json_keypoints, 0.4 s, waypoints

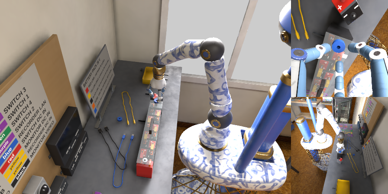R 380 -213 181, 0 0 -100, -99 17 0, 40, tips 0 -28 146, 24 14 147, -24 14 146. Base. Camera 304 771 1075, 11 -73 -67, -99 -16 2
{"arm": {"points": [381.0, -212.5, 300.6, 410.1, -217.6, 180.4, 350.8, -207.6, 180.7], "thumb": [0.0, -28.4, 146.1], "index": [24.3, 13.6, 146.9], "middle": [-24.4, 13.7, 146.3]}, "base": [0.0, 0.0, 0.000]}

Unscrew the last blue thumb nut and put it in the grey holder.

{"arm": {"points": [383.8, -213.2, 272.3, 412.3, -219.4, 152.1, 353.4, -209.0, 152.4], "thumb": [0.0, -28.4, 146.0], "index": [24.2, 13.6, 147.0], "middle": [-23.6, 13.7, 146.2]}}
